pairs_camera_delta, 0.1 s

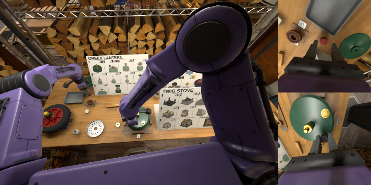R -43 169 606, -1 55 84, 28 80 -52, 25. L -399 -14 804, 0 55 84, -45 -75 49, 46. Base. Camera 714, 0 -55 -84

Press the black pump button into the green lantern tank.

R: position x=+0 y=+6 z=+9 rotation rx=+0.1 ry=+0.0 rz=+0.0 grip=-25 | L: position x=+0 y=+0 z=+0 | base forward=+0 left=+0 turn_left=+0.0
